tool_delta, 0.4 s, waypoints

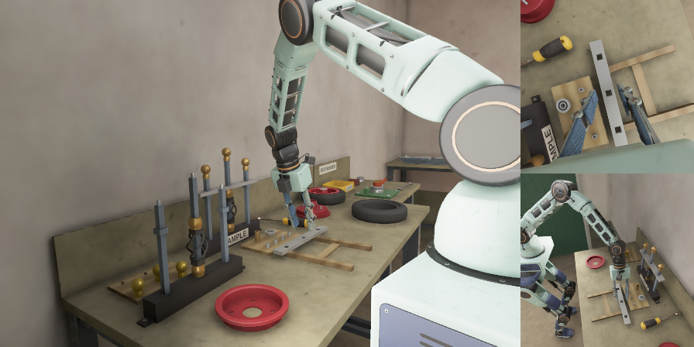R 116 295 963, 22 94 26, 78 -1 -62, 44. Base. Camera 369, 0 15 99, 100 3 0

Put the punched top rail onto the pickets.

R484499539500500500500 B500500500
